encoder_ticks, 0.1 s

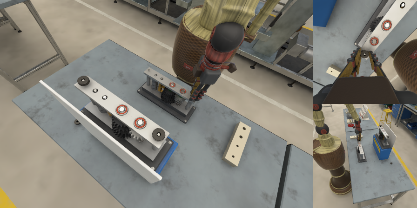R joints -18 4 41 111 -1 24 71, 428 128 180, 1 -1 -100, -78 -62 0, 27. Torso joints 416. Base. Camera 839 164 675, -46 -24 -86, -58 81 8
1840,2094,2515,3308,2035,2318,2855,27,416,0,0,2048

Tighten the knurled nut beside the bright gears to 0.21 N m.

1840,2093,2514,3309,2048,2319,2959,0,416,0,0,2048
